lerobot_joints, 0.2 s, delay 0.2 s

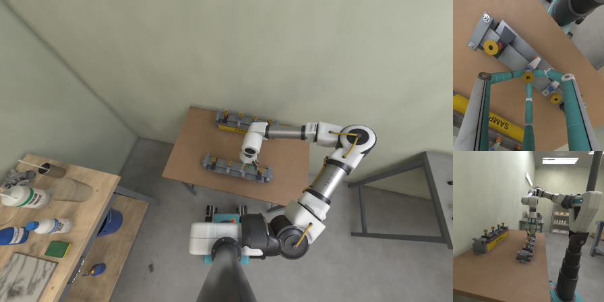R joints 116 40 -123 121 -82 67 165, 379 -107 105, 0 0 -100, 2 100 0, 23, tips 0 -19 199, 15 9 200, -14 10 199. Torso joints 380. Base. Camera 57 -5 1032, 41 1 -91, 2 -100 0
{"j1.pos": 116.0, "j2.pos": 40.3, "j3.pos": -122.8, "j4.pos": 121.1, "j5.pos": -81.6, "j6.pos": 66.8, "j7.pos": 164.8, "grip.pos": 13, "thumb_x.pos": 0.0, "thumb_y.pos": -18.7, "thumb_z.pos": 198.9, "index_x.pos": 14.7, "index_y.pos": 9.2, "index_z.pos": 199.9, "middle_x.pos": -14.0, "middle_y.pos": 9.7, "middle_z.pos": 199.4, "t1.pos": 379.6, "forward.pos": 0.0, "left.pos": 0.0, "turn_left.pos": 0.0}

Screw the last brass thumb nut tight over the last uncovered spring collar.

{"j1.pos": 114.6, "j2.pos": 40.6, "j3.pos": -120.9, "j4.pos": 120.9, "j5.pos": -82.2, "j6.pos": 68.7, "j7.pos": 117.7, "grip.pos": 17, "thumb_x.pos": 0.0, "thumb_y.pos": -22.7, "thumb_z.pos": 198.9, "index_x.pos": 18.1, "index_y.pos": 10.5, "index_z.pos": 200.1, "middle_x.pos": -16.8, "middle_y.pos": 12.1, "middle_z.pos": 199.5, "t1.pos": 378.3, "forward.pos": 0.0, "left.pos": 0.0, "turn_left.pos": 0.0}
